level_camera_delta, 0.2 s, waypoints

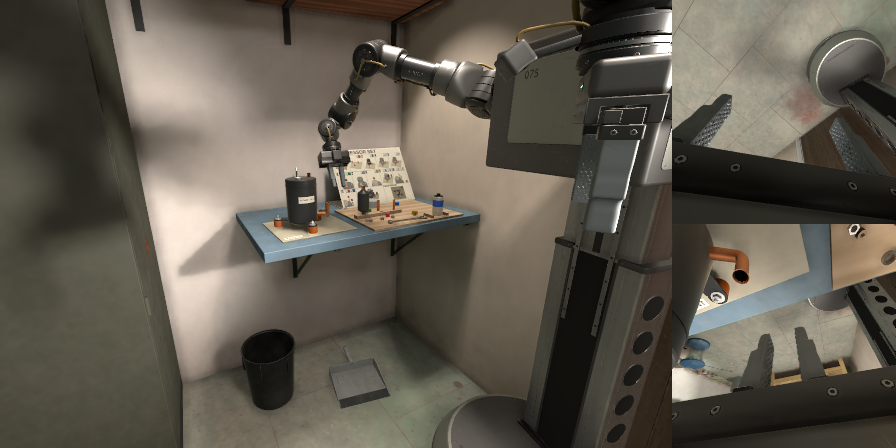R 5 184 1138, 15 89 -43, 94 0 34, 25. L 247 73 299, 0 100 0, 53 0 85, 110. Base. Camera 356, -1 28 96, 100 3 0

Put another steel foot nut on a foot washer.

R541518522500598500500 L501500499500500500500 B500500500
